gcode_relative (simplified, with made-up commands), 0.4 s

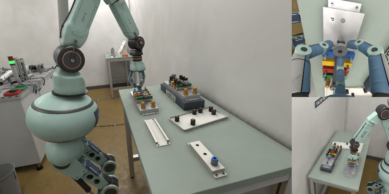R 324 131 85, 0 0 -100, 93 -38 0, 34, tips 0 -25 146, 22 12 147, -22 12 146. Base. Camera 125 -886 390, 22 91 -35, 97 -25 -4

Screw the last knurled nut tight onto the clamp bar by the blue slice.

G91 G1 X-0.2 Y-0.1 Z0.3 A0.0 B0.4 C49.0 S33.8
